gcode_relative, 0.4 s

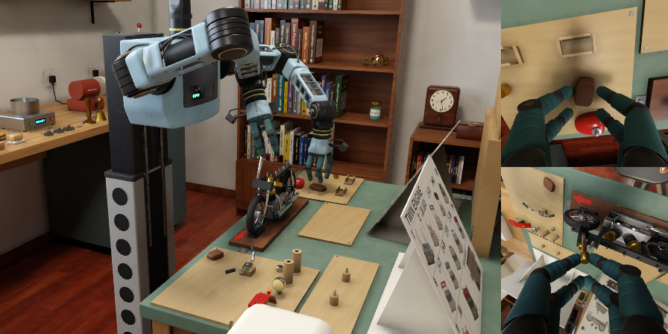R 337 -53 1025, 41 -27 -87, -21 90 -38, 7, tips 18 -11 130, 19 12 131, -19 5 130, -19 -5 130. L 378 309 855, 0 0 -100, -14 -99 0, 32, tips 19 24 131, 19 -24 131, -19 -25 131, -19 25 131. Base. Camera 803 -1242 1370, -38 88 -29, 91 40 2

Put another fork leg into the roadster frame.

T1 G91 G1 X0.7 Y-13.7 Z-31.4 A0.0 B0.4 C-0.6 S0.0
T2 G91 G1 X0.0 Y0.0 Z0.0 A0.0 B0.0 C0.0 S32.7
